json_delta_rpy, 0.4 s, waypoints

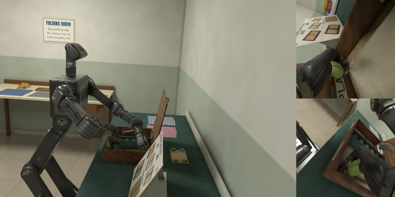R 303 -81 39, 1 0 -100, 0 100 0, 0, tips 15 39 124, 17 52 124, 6 45 63, -10 43 56, -22 41 51. L 527 -77 40, 46 0 -89, 0 100 0, 0, tips 16 -40 123, 16 -55 124, 6 -45 63, -10 -43 56, -22 -42 51. Base. Camera 513 -1620 777, 1 97 -23, 100 1 6

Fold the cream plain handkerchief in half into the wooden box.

{"right": {"position": {"x": 0.1, "y": 1.7, "z": 0.0}, "rotation": {"roll": -0.1, "pitch": 0.0, "yaw": 0.0}, "thumb": {"thumb_x": 1.0, "thumb_y": 4.0, "thumb_z": -2.0}, "index": {"index_x": 1.0, "index_y": -2.0, "index_z": -1.0}, "middle": {"middle_x": 0.0, "middle_y": -2.0, "middle_z": 3.0}, "ring": {"ring_x": 0.0, "ring_y": -1.0, "ring_z": 2.0}, "little": {"little_x": 0.0, "little_y": 0.0, "little_z": 3.0}}, "left": {"position": {"x": 0.1, "y": 1.5, "z": -0.4}, "rotation": {"roll": -0.1, "pitch": 0.0, "yaw": 0.0}, "thumb": {"thumb_x": 0.0, "thumb_y": -2.0, "thumb_z": -1.0}, "index": {"index_x": 1.0, "index_y": 3.0, "index_z": -1.0}, "middle": {"middle_x": 0.0, "middle_y": 2.0, "middle_z": 3.0}, "ring": {"ring_x": 0.0, "ring_y": 0.0, "ring_z": 3.0}, "little": {"little_x": 1.0, "little_y": 1.0, "little_z": 3.0}}, "base": {"forward": 0.0, "left": 0.1, "turn_left": 0.0}}
